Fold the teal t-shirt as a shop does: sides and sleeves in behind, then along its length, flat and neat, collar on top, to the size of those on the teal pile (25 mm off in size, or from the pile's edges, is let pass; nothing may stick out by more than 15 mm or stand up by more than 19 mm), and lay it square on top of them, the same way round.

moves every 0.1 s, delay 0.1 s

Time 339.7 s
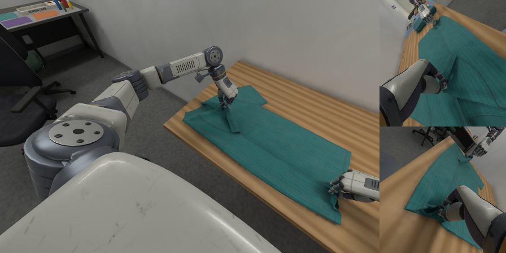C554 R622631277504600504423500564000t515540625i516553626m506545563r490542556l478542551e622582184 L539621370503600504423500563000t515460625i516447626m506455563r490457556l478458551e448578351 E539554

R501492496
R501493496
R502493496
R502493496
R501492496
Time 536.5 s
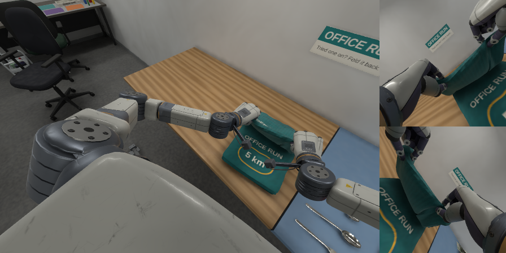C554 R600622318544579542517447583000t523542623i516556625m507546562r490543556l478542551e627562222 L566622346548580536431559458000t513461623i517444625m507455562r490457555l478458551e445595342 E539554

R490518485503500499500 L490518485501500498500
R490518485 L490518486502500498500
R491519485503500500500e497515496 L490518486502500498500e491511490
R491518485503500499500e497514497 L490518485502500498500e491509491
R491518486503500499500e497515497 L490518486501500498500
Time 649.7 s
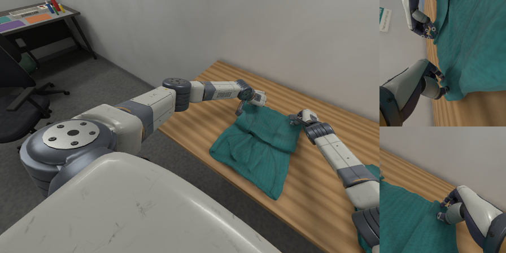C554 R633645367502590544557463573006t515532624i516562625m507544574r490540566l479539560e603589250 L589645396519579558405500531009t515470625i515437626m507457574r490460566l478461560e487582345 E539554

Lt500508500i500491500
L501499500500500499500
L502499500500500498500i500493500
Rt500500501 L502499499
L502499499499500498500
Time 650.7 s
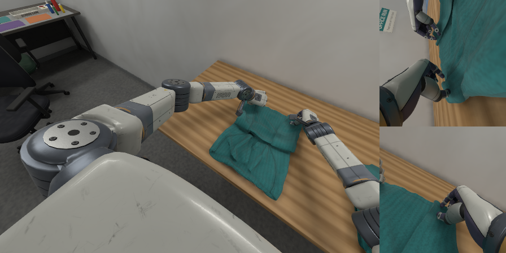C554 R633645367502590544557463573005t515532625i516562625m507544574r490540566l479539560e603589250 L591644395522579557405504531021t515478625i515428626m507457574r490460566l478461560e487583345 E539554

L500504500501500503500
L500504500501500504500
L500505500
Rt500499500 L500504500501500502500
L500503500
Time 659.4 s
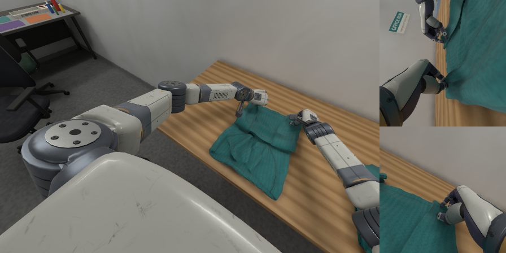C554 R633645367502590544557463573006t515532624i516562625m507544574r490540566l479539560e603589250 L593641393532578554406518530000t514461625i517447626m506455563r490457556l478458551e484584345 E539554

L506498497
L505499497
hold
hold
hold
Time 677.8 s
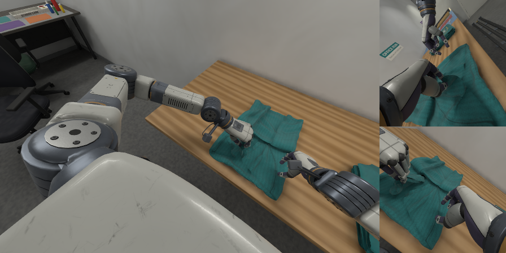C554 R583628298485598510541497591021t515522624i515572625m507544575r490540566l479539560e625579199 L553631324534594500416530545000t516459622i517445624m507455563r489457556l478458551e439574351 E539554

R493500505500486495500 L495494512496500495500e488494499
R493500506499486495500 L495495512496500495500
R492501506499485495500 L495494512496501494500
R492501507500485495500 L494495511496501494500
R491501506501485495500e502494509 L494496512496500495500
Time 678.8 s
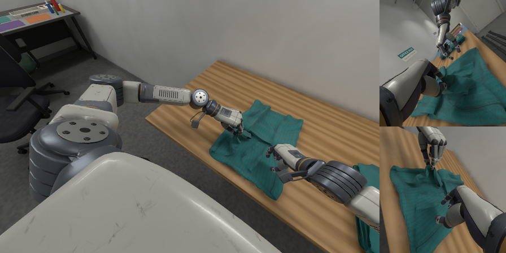C554 R575629304497600509491490599021t515522624i515572625m507544575r490540566l479539560e626576208 L548627336549586488423549541000t516459622i517445624m507455563r489457556l478458551e428580345 E539554

R490502507503485496500 L495498512497501496500
R490503508503486496500 L496498511497501496500e495506495
R490503508503486496500 L495499511496501496500e497505496
R490503507503486496500 L495499511496500496500
R490502507503485496500 L495498512497500495500
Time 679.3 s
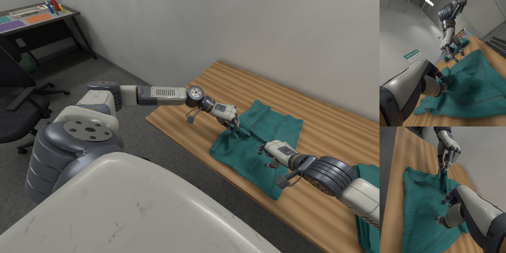C554 R570631308501599514466487593021t515522624i515572625m507544575r490540566l479539560e626575212 L546626341555582483427557538000t516459622i517445624m507455563r489457556l478458551e426584343 E539554

R490502507503485496500 L495498512497500495500
R491503508503486496500 L495498512497501495500
R490503508503486496500 L495499512497501496500
R490503508502486496500 L495499511497501496500e500511494
R491502507502486496500 L495498511497500496500e500511494
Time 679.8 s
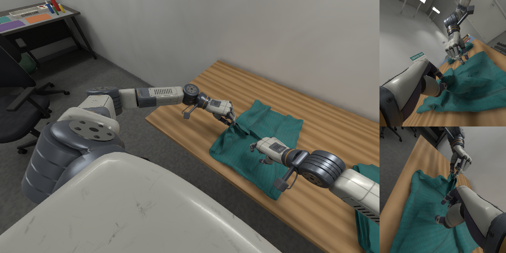C554 R565632312504598520443486581021t515522624i515572625m507544575r490540566l479539560e625572219 L543625347561576478433564536000t516459622i517445624m507455563r489457556l478458551e425588340 E539554

R494501505502491498500 L497499507e500507496
R498500502 L498500503499500499500
L500500500
hold
hold
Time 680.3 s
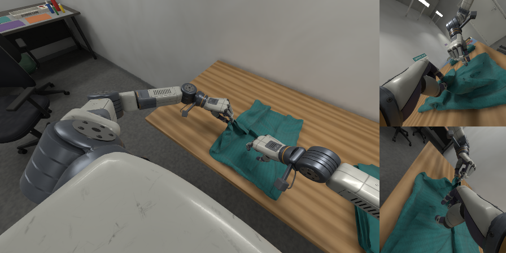C554 R564632314504598522436486576021t515522624i515572625m507544575r490540566l479539560e625570221 L543624349563574476434567535000t516459622i517445624m507455563r489457556l478458551e425590339 E539554

hold
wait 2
R497505502498500499500
R494511505497500497500
R492514508496500497500e494503519
R492513508497500497500
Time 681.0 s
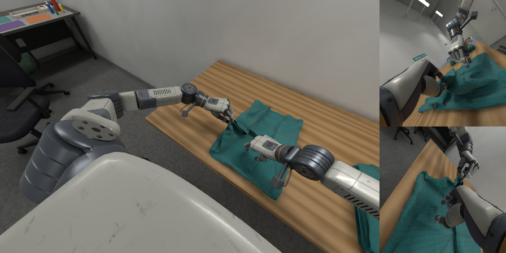C554 R562636315507598518436490576021t515522624i515572625m507544575r490540566l479539560e624571226 L543624349563574477434567535000t516459622i517445624m507455563r489457556l478458551e425590339 E539554

R493512508497500497500
R493513506497500497500
R495513504498500498500
R498512502
R500511501
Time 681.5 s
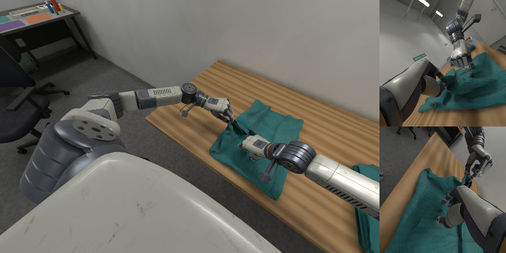C554 R559642318511598514436496577021t515522624i515572625m507544575r490540566l479539560e621574232 L543624349563574477434567535000t516459622i517445624m507455563r489457556l478458551e425589339 E539554

R501510500
R500508499
R500505500
R500503501
R500502500t500502500
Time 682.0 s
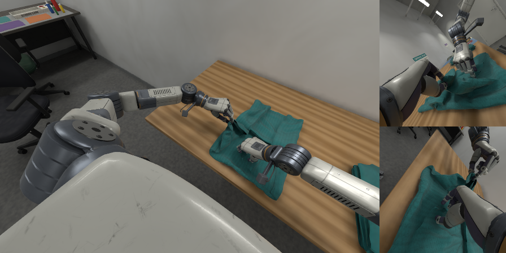C554 R559646318511598514436496577021t515522624i515572625m507544575r490540566l479539560e620576232 L543624349563574477434567535000t516459622i517445624m507455563r489457556l478458551e425589339 E539554

R501501499t501506499i501495499m500499499l500500499
R502500498t500504500i500496500
R502500498t501510498i501491498
R502500497501500501500t500503500i500498500m500500501
R502500497t500502500i500498500m500500501
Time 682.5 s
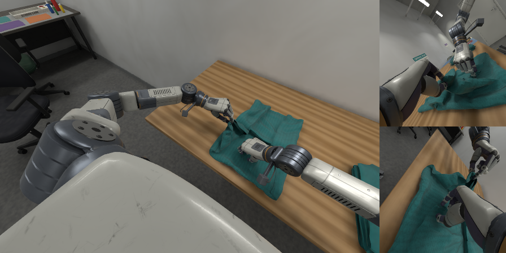C554 R560646317510598515436495577009t515530623i516565624m507543574r490540566l479539559e621576230 L543624349563574477434567535000t516459622i517445624m507455563r489457556l478458551e425589339 E539554

R502500497502500502500t501514496i502486496m500500498r500501498l500500499
R502500497503500502500t503529488i504471488m500500497r500500497l501500497
R503500497503500503500t504533484i505468484m500500497
R503500497504500503500t503527487i503476487m500500497r500500497l501501497
R503500497504500504500t503526487m500500497r500500497
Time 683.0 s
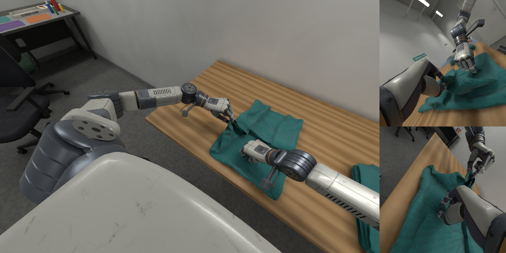C554 R561646316506598520436489576000t515540621i518555622m507543571r491540562l479539556e622577226 L543624349563574476434567535000t516459622i517445624m507455563r489457556l478458551e425590339 E539554

R503500497504500504500t504527487i503475487m500500497l500500498
R503500497504500504500t505528486i504473486m500500497r500500497l500500498
R502500497505500503500m500500497l500500498
R502501497505500503500t506530484i505472484m500500497r499501497l500501498
R501500498503500503500i505472484m500500497l500501498
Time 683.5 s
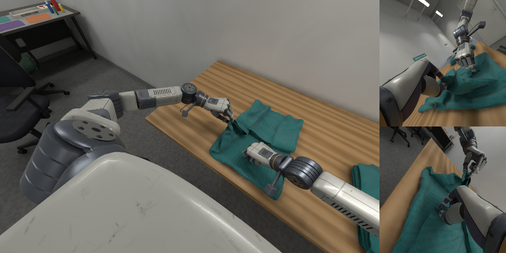C554 R562646314500596527437479575000t513540622i517554623m507543566r490540558l479540553e623579220 L543624349563574476434567535000t516459622i517445624m507455563r489457556l478458551e425589339 E539554

R501500499502500502500t507531484m500501498
Ri505472484m500501498r500501499l500501499
Rl500501499
Rt508532483i506471483m500501499r500502499
hold
R500497501
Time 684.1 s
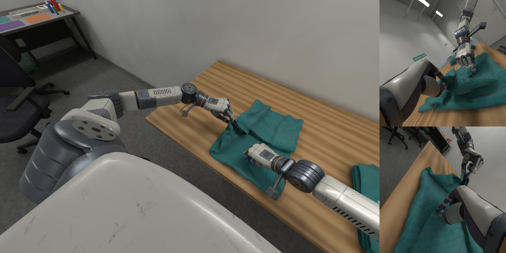C554 R562646314499596529438477575000t512540622i517553623m507545563r490543556l478542551e623579219 L543624349563574477434567535000t516459622i517445624m507455563r489457556l478458551e425589339 E539554

R500494502i506470483
R500491503
R499491503t508533483i506470482
R500491504t508534482
R500491504
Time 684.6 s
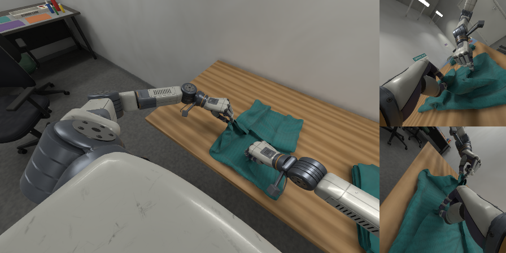C554 R562642315499596529437477575000t512540622i517553624m507545563r490543556l478542551e623578220 L543624349563574477434567535000t516459622i517445624m507455563r489457556l478458551e425589339 E539554

R500491503501500501500i506470481
R500492502
R501495502
hold
hold
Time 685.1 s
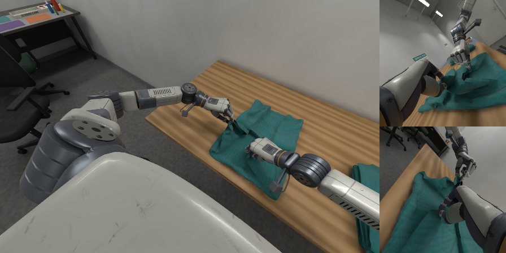C554 R562639317498596529438476574000t512540623i517553624m507545563r490543556l478542551e624576220 L543624349563574477434567535000t516459622i517445624m507455563r489457556l478458551e425589339 E539554

R500500500
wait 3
R500496502501501501500
R500493504502502501500
R500490505502503502500
R499491504502504502500
R499492504503504502500
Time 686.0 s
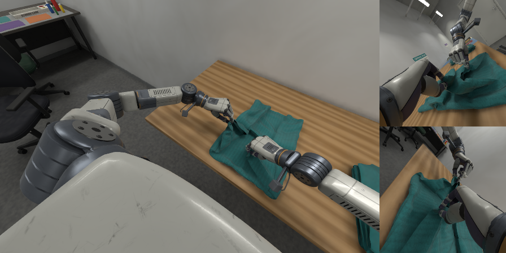C554 R562636318497595532441473576000t512540623i517553624m507545563r490543556l478542551e624577219 L543624349563574477434567535000t516459622i517445624m507455563r489457556l478458551e425589339 E539554

R498494504503503502500
R498497505503503502500
R497500506502504502500
R496503506502504501500
R496504506502504501500
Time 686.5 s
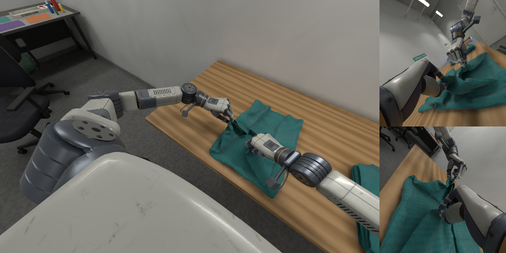C554 R561634321496593536447468578000t512540623i517553624m507545563r490543556l478542551e622583218 L543624349563574477434567535000t516459622i517445624m507455563r489457556l478458551e425589339 E539554

R496505505502504501500
R496506505503504501500
R496505505503503501500
R496505505502503501500
R497506504502503501500
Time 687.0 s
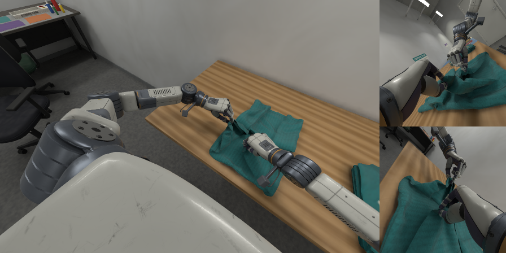C554 R559636324497592540452464580000t512540623i517553624m507545563r490543556l478542551e618591217 L543624349563574477434567535000t516459622i517445624m507455563r489457556l478458551e425589339 E539554

R497507504501503501500
R497507503501502501500
R497506503501502500500
R498506502501502500500
R498506503501502500500
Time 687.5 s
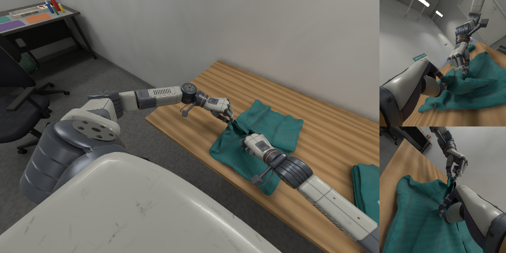C554 R558639326497591542456462581000t512540623i517553624m507545563r490543556l478542551e614596217 L543624349563574477434567535000t516459622i517445624m507455563r489457556l478458551e425589339 E539554

R498507503501502501500
R497506503501502501500
R497507502501502501500
R498506502501502500500
R499504501
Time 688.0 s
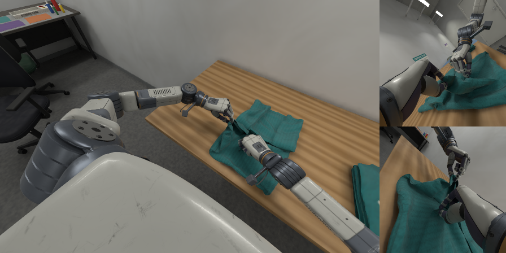C554 R557643327498590543459460582000t512540623i517553624m507545563r490543556l478542551e611601216 L543624349563574477434567535000t516459622i517445624m507455563r489457556l478458551e425589339 E539554

R499501501
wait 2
R500500500
hold
R500500501t507530485i505473484m500500501l500500501
R499500502t505514494i502488494m500500502r500498503
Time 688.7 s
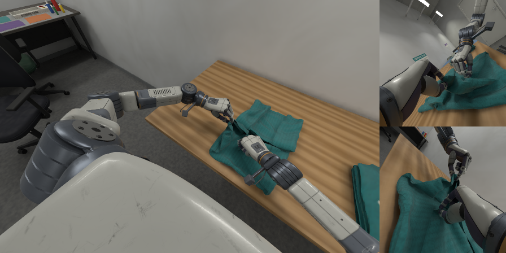C554 R556643327498590543460460582000t512540623i517553624m507545563r490543556l478542551e610602217 L543624349563574477434567535000t516459622i517445624m507455563r489457556l478458551e425589339 E539554

R498500503t504494501i499507501m500500506r500499505l500499504
R498499503t504487502i498514502m500499506r500498506l501498505
R499499503t504485502i497516502
Rt501489501m499500503r500500502
R500500502t500496500i500503500r500500502l500500502
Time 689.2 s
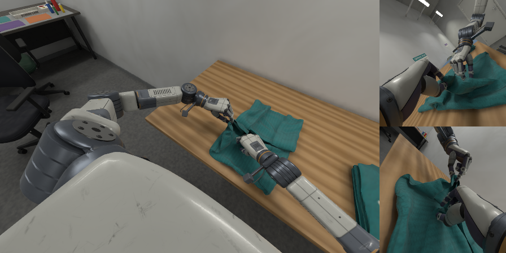C554 R556643329498590543460460582013t516527624i515567625m507544569r490540562l478540556e610602218 L543624349563574477434567535000t516459622i517445624m507455563r489457556l478458551e425589339 E539554

R499500502t499500500i500499500m500500502r500500502
R499498502m500500502r500499503l500500502
R499496502m500500502r500500502
R500493501m500500502
R500489500l501499501
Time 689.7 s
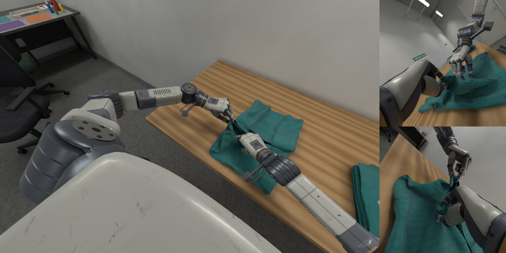C554 R555642329498590543460460582015t515526624i515568625m506544573r490540566l478540559e610601219 L543624349563574477434567535000t516459622i517445624m507455563r489457556l478458551e425589339 E539554

R502486498e507491500
R503484495m500500501e509489498
R507485491498502501500
R512486487495506503500
R516488483493509504500
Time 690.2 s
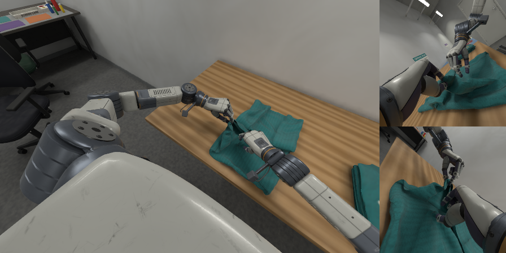C554 R557635327498591542462461583015t515526624i515567625m506544574r490541566l479539560e613598218 L543624349563574476434567535000t516459622i517445624m507455563r489457556l478458551e425589339 E539554

R519489480493510505500
R521490478492510505500
R521491478492510505500
R521491478492510504500 L501500499
R521491478492511504500 L502499498
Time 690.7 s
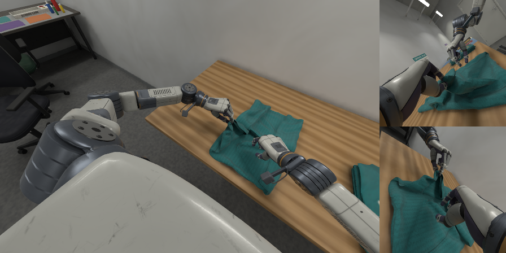C554 R568630315497596529481471594015t515526624i515567625m506544574r490541566l479539560e618593208 L543624349563574477434567535000t516459622i517445624m507455563r489457556l478458551e425590339 E539554

R521490478492511504500 L505499495501499501500e502504498
R521491478492510505500 L509498493502498502500e502503499
R522491478492510505500 L512497489503497503500e502500501
R522492478492510505500 L514495488504496504500
R522493479493510505500 L515495486504496504500
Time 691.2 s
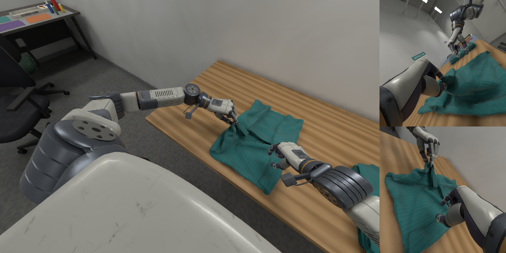C554 R579625304493598517501483599015t515526624i515567625m506544574r490541566l479539560e622586198 L547623345561577482430563535000t516459622i517445624m507455563r489457556l478458551e426590340 E539554

R521496480495510505500 L516495487503496504500
R522498480497510505500 L516496486503497504500
R522500481498510505500e503485474 L516496486504497504500
R523500481498510505500 L517498485504496504500
R523500481498510504500 L518499485503496504500
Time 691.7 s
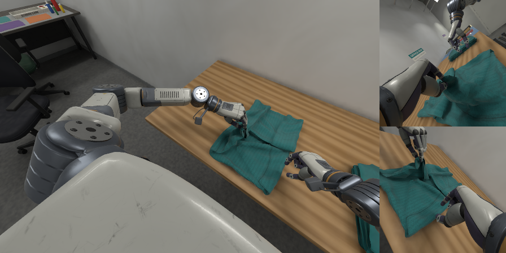C554 R589624294487598513519490598015t515526624i515567625m506544574r490541566l479539560e623579186 L555622338556582490424555534000t516459622i517445624m507455563r489457556l478458551e431584345 E539554

R523500481497510505500 L518500485503496504500
R523500481497510505500 L518501485503496504500e522472518
R522501482498510505500 L517502486503496504500e524472517
R520500483498509504500 L516503487503496503500e521485510
R519500484498508504500 L514504487502497503500
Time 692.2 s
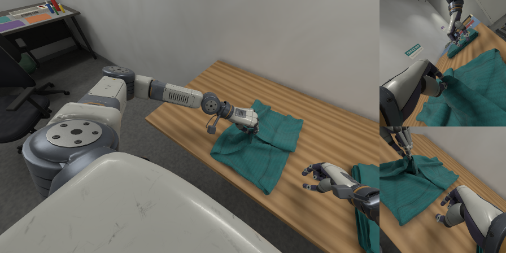C554 R600624284481597512536496593015t515526624i515567625m506544574r490541566l479539560e622573175 L564622331551586498418549531000t516459622i517445624m507455563r489457556l478458551e441574352 E539554

R518500485498509504500 L514506488502496503500
R516501486498509504500 L514508489502496503500
R512500489499506503500 L515510489501496503500i506533480
R508500493 L515510490501496503500
R504500497 L514511490501496503500
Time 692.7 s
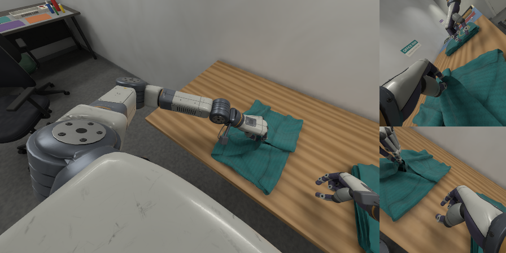C554 R607625278477597512547500588015t515526624i515567625m506544574r490541566l479539560e621568169 L571627326546589503414544527000t516459622i517445624m507455562r489457556l478458551e448586348 E539554

L513512490501496503500
L511513491501497503500
L510513492501497502500
L509512494501497502500
L508513494
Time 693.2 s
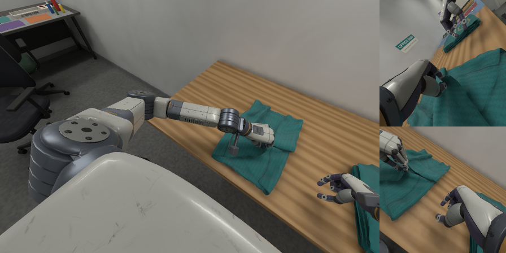C554 R607625278477597512546500589015t515526624i515567625m506544574r490541566l479539560e621568169 L576632322542590507411540523000t516459622i517445624m507455562r489457556l478458551e454594344 E539554

L507512494501498502500
L506512494501498501500
L505510496500498501500
L504509497500499501500
L503507498501499502500
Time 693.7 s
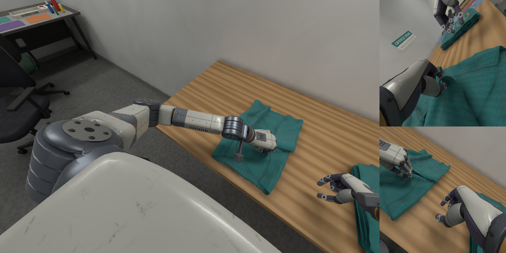C554 R607625278477597512546500589015t515526624i515567625m506544574r490541566l479539560e621568169 L579639319539592509409537521000t516459622i517445624m507455562r489457556l478458551e458600340 E539554

L502506498
L502505499500499501500
L502506499500499501500
L502506499
L502505498500500501500
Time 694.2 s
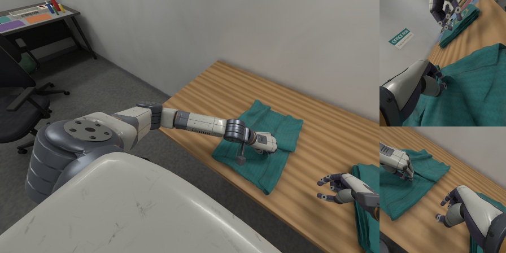C554 R607625278477597512546500589015t515526624i515567625m506544574r490541566l479539560e621568169 L580642319537592510408535519000t516459622i517445624m507455562r489457556l478458551e460602338 E539554

L501504498500500501500
hold
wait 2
Rt500497500i500503500 L501500500i506532481
L503500500t503478489i504523488m500500502r500501502l500501501
L504500499t500498498i500504497m500502507r500501503l501502505
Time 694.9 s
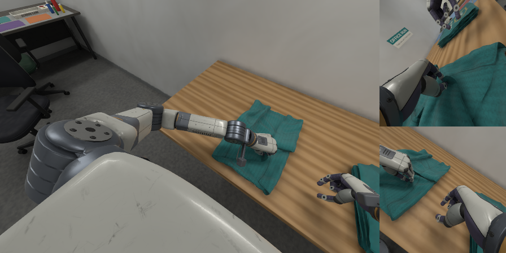C554 R607625278477597512546500589018t515524624i515569625m506544574r490541566l479539560e621568169 L581643318537593510408534519000t515459622i517445624m507455563r490457556l478458551e461602338 E539554

L503500499t500513502i499490501m500501510r500502508l500501506
L503499499t500516502i499487501m500501508r500501505l501502507
L503499500t500516502i498486502m500500505
Lt500507501i499494501r500500502
L502499500t500501500i500499500
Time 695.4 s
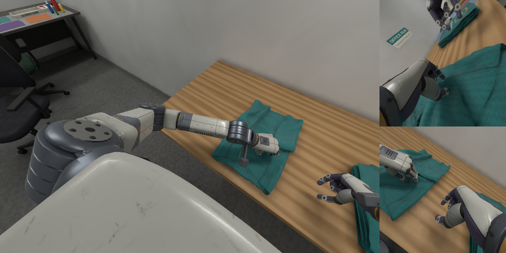C554 R607625278477597512546500589019t515523624i515570626m506544574r490541566l479539560e621568169 L582642318536593510408534519016t515475624i515432625m507457573r490459563l479461559e462602338 E539554

L502497499i500502500r500500502
L502494499t500501500i500499500r500500502
L501489500t500501500i500499500
L500485500r500501501
R501500503 L499482503
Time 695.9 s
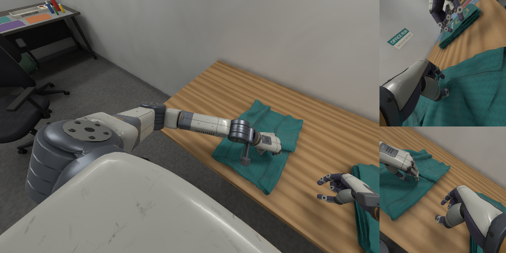C554 R607625278477597512546500589019t515523624i515570626m506544574r490541566l479539560e621568169 L583638318537593510408534519017t515476624i515431625m507457574r490459566l479461559e463601339 E539554

R502499506 L499482506500499500500t500501500i500499500
R505499512501501499500 L499484512498495501500
R507499518502502499500 L499487518496491501500
R508499523502502499500 L499490522495488501500
R509498526502502499500 L499492525494488501500e498498502
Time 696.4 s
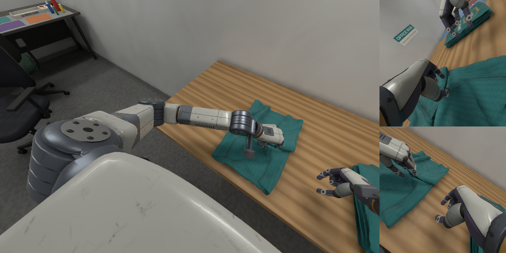C554 R610624285478596514548498588019t515523624i515570626m506544574r490541566l479539560e623572174 L582631324535593510406534508018t515476624i515430625m507457574r490460566l479461559e462599340 E539554

R510498527502502498500 L499493526494488501500e498497503
R510498527503503498500 L499492528495487501500
R510498527503503498500 L499492526495487501500
R510499527503502498500 L499492526495488501500
R510498527502502498500 L499492526495488501500
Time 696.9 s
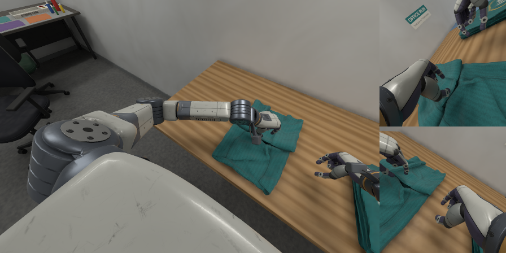C554 R614623297481596519551493586019t515523624i515570626m506544574r490541566l479539560e624577183 L582627336531595508406532487018t515476624i515430625m507457574r490460566l479461559e462598341 E539554

R510498527502502498500 L499493527495488502500
R510498527503503499500 L499492527495488501500
R510499527503503499500e500505523 L499492526495488501500
R510499528503502498500 L500493527495487501500
R509499529503502498500 L501495526495487501500
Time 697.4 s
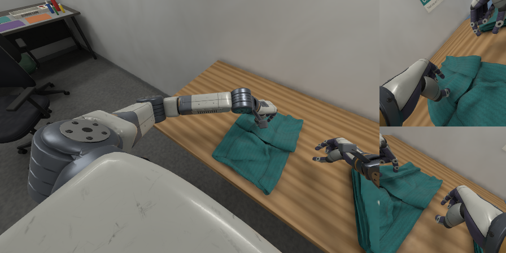C554 R620622311484596523554489583019t515523624i515570626m506544574r490541566l479539560e624581195 L581624349528596505411528465018t515476624i515430625m507457574r490460566l479461559e463597342 E539554

R508501530503502498500 L503498527495489500500
R508502531502502498500 L506500527496490499500
R508504532502502498500 L508502526497491497500
R508504532503502498500 L509504525498491497500
R507504533503502498500 L509505526497490497500
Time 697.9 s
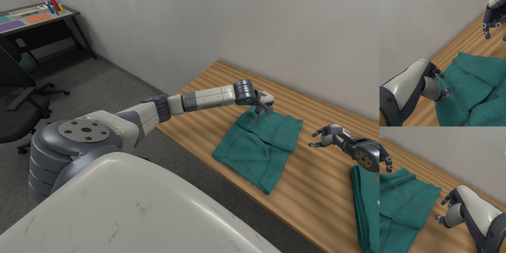C554 R624623327488595528556484581019t515523624i515570626m506544574r490541566l479539560e622585208 L583623362529596503419526447018t515476624i515430625m507457574r490460566l479461559e467597342 E539554

R507504533503502498500 L511504526497490497500
R507505533502502498500 L510504526497490497500
R507504533503502498500e492501530 L510504526498491498500e515497500
R507504533503502498500 L510504526498491498500
R507504532503502498500 L510504526497491497500
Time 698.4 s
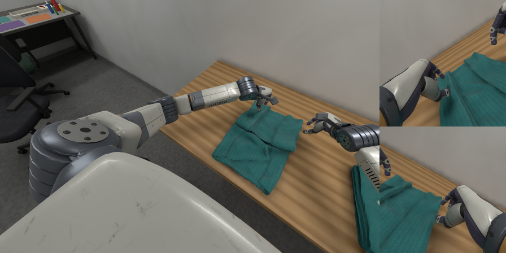C554 R628625345492594533558478578019t515523624i515570626m506544574r490541566l479539560e617587227 L589626377533594503431526432018t515476624i515430625m507457574r490460566l479461559e476596340 E539554

R507505531502502498500 L510505525497490497500
R507506529502501498500 L510506523497491497500
R508507525502501498500 L510508520499494499500
R508509521 L509509518
R507511517 L510510515
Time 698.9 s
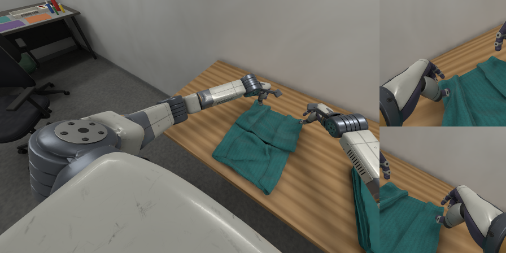C554 R632629359495593535559474576019t515523624i515570626m506544574r490541566l479539560e611587240 L594629388535593503440525424018t515476624i515430625m507457574r490460566l479461559e484595339 E539554

R507512515 L510511514
R508512515 L510513512500500499500
R508512515 L510512513
R507512515 L509513512
R507511514500500500500 L509511512
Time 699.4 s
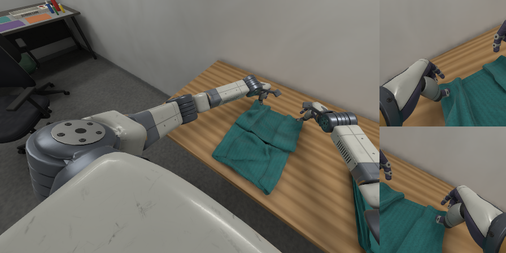C554 R635635366495593536559474576019t515523624i515570626m506544574r490541566l479539560e605585250 L599635394536593503440526424018t515476624i515430625m507457574r490460566l479461559e493591337 E539554

R505507509 L506507508
hold
hold
hold
hold
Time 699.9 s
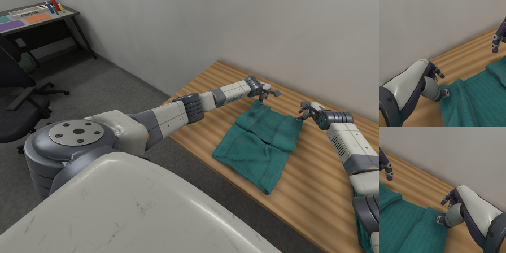C554 R637636369495593536559474576019t515523624i515570626m506544574r490541566l479539560e602584255 L601637396536593504441526424018t515476624i515430625m507457574r490460566l479461559e497589336 E539554

R500505500i500501500 L500504500t500501500i500499500
R501508500 L500508500
R501511500 L500511500
R501510501 L499511500
R501511501 L499510500
